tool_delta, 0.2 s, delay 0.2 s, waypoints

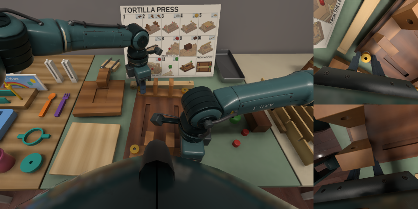R 82 435 177, 0 100 0, 6 0 100, 32. L -63 438 444, -1 100 0, 41 0 -91, 32. Base. Head 0 51. Camera 502, 0 78 63, 100 0 0

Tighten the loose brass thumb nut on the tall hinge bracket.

R501500500500500391500 L499499500500500390500 B500500500 E501499
